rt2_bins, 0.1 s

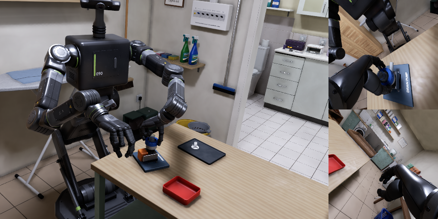R 646 -279 1025, 45 -4 -89, 85 31 42, 22, tips 15 28 124, 24 65 125, 6 65 125, -10 40 66, -21 39 60. L 469 -7 910, -1 -1 -100, 96 27 -1, 58, tips 16 -10 125, 23 -82 125, 7 -82 125, -10 -40 66, -22 -39 59. Base. Camera 1329 -766 1541, -67 63 -39, 66 75 9

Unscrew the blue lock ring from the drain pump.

0 128 128 128 128 128 128 196 128 128 128 128 128 128 128 128 128 128 128 128 128 128 128 128 129 128 128 129 127 109 128 131 128 128 126 128 127 125 128 128 128 128 128 128 128 128 128 128
